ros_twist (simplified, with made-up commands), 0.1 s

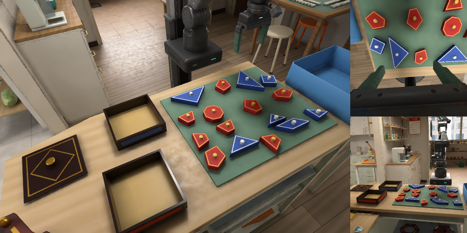R 507 -32 233, 0 0 -100, 0 -100 0, 110. Base. Camera 1046 -598 616, -64 28 -72, 45 89 -6

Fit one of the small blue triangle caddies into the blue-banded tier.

twist: {linear: {x: 0.022, y: 0.013, z: -0.013}, angular: {x: 0.00, y: 0.01, z: -0.04}}
gripper: {position: 0.110}
cmd_vel: {linear: {x: 0.000, y: 0.000}, angular: {z: 0.00}}
